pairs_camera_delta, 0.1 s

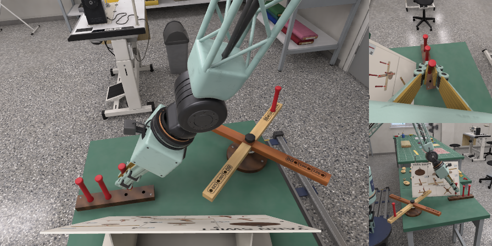R -157 147 631, -54 55 64, 15 -68 72, 12. Camera 623, -5 -73 -68

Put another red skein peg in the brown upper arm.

position x=+47 y=-18 z=-13 rotation rx=-0.3 ry=+0.1 rz=-0.1 grip=-5
